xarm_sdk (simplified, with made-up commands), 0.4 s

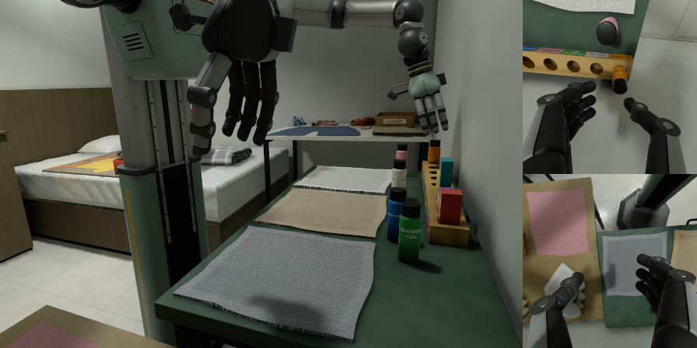R 419 -263 1072, -25 -7 -97, -26 97 0, 78, tips 0 -49 145, 23 47 147, 0 47 147, -23 47 147. L 491 478 994, 29 4 -96, -25 97 -3, 41, tips 0 30 145, 23 -29 146, 0 -29 147, -23 -29 146. Base. Camera 696 -539 1121, -61 75 -25, 78 62 -5
right.set_servo_cartesian([419.3, -263.0, 1071.7, -179.8, -14.8, -165.3])
right.set_gripper_position(526)
right.move_thumb(0.0, -48.8, 145.1)
right.move_index(23.0, 47.2, 146.6)
right.move_middle(0.0, 46.9, 146.9)
right.move_ring(-23.0, 47.2, 146.6)
left.set_servo_cartesian([490.6, 478.0, 994.0, -178.0, 16.8, -164.8])
left.set_gripper_position(277)
left.move_thumb(0.0, 30.0, 144.5)
left.move_index(23.0, -28.7, 146.1)
left.move_middle(0.0, -28.8, 146.8)
left.move_ring(-23.0, -28.8, 146.4)
base.move(0.0, 0.0, 0.0)

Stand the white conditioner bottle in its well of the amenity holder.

right.set_servo_cartesian([420.4, -263.6, 1071.1, -179.9, -14.9, -165.2])
right.set_gripper_position(534)
right.move_thumb(0.0, -49.7, 145.0)
right.move_index(23.0, 47.2, 146.5)
right.move_middle(0.0, 47.3, 146.9)
right.move_ring(-23.0, 47.2, 146.5)
left.set_servo_cartesian([487.4, 415.9, 995.9, -178.5, 15.5, -164.8])
left.set_gripper_position(300)
left.move_thumb(0.0, 32.0, 144.5)
left.move_index(23.0, -30.7, 146.1)
left.move_middle(0.0, -30.6, 146.7)
left.move_ring(-23.0, -29.6, 146.4)
